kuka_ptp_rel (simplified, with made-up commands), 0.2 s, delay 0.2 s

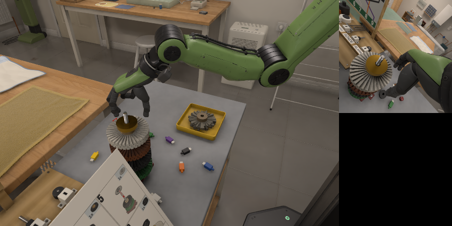R joints 23 11 90 -76 17, 609 -262 193, 2 -1 -100, 95 -30 2, 66, tips 15 6 125, 23 87 126, 6 87 126, -10 40 66. Torso joints 852. Camera 604 251 594, -15 -76 -63, -98 21 -1

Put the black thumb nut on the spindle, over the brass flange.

PTP_REL {A1 -0.74, A2 0.30, A3 -7.58, A4 8.30, A5 0.26}
GRIP(65.8)
